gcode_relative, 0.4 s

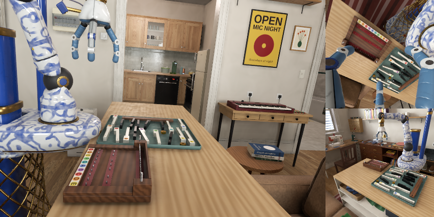R 250 -270 1206, -1 0 -100, -6 100 0, 119, tips 0 -68 147, 58 33 147, -58 34 147. Base. Camera 366 -938 1209, 15 97 -22, 99 -13 8

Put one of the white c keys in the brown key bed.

G91 G1 X44.1 Y45.1 Z-25.8 A0.3 B-0.3 C9.6 S92.0
M100 (thumb) 0.0 8.3 0.1
M100 (index) -10.7 -5.6 -0.1
M100 (middle) 10.9 -6.2 -0.1
